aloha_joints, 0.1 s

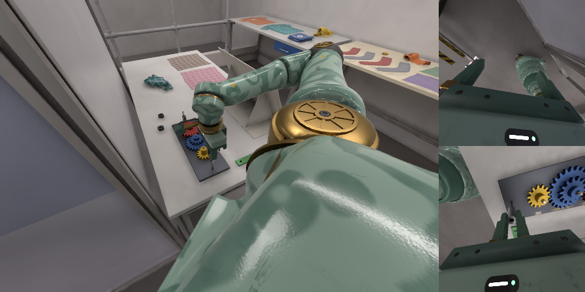R joints 90 93 -99 140 -131 96 144, 283 -363 957, 0 -1 -100, 82 -57 1, 17. L joints -12 133 6 111 146 -74 43, 410 389 1099, 0 -1 -100, 0 -100 1, 110. Torso joints 348. Base. Head -62 48. Camera 99 -70 1383, 31 -59 -74, -88 -47 0
[-0.206, 2.320, 0.110, 1.944, 2.553, -1.289, 0.747, 1.00, 1.569, 1.619, -1.726, 2.447, -2.290, 1.675, 2.518, 0.15, 0.348, 0.000, 0.000, 0.000, -1.083, 0.838]

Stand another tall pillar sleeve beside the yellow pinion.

[-0.207, 2.320, 0.111, 1.944, 2.553, -1.289, 0.747, 1.00, 1.558, 1.612, -1.734, 2.444, -2.297, 1.660, 2.530, 0.08, 0.348, 0.000, 0.000, 0.000, -1.083, 0.838]
